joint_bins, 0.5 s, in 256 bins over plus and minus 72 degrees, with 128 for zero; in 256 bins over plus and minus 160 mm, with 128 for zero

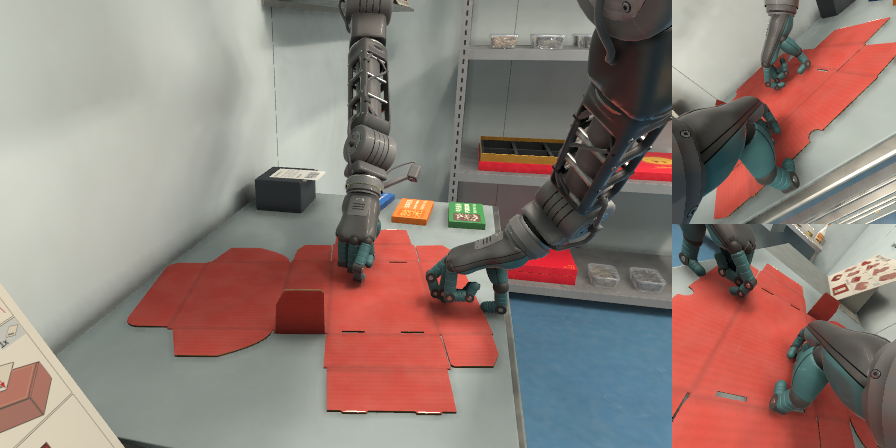R joints 5 37 -94 86 -30 -15 45, 76 -68 856, 0 1 -100, 24 97 0, 25, tips 17 19 106, 16 74 107, 6 44 74, -10 40 66. L joints -32 17 -74 64 88 58 -58, -68 45 858, 11 -2 -99, -96 25 -11, 29, tips 17 -16 107, 16 -76 107, 6 -44 75, -10 -40 66. Torso joints 708. Base. Camera 106 733 1254, 2 -94 -35, -100 -2 0

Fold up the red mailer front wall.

128 128 128 128 128 128 128 94 128 128 128 128 128 128 128 128 128 128 128 128 127 126 127 124 126 129 131 67 127 127 127 128 128 128 128 128 128 128 128 128 128 128 128 128
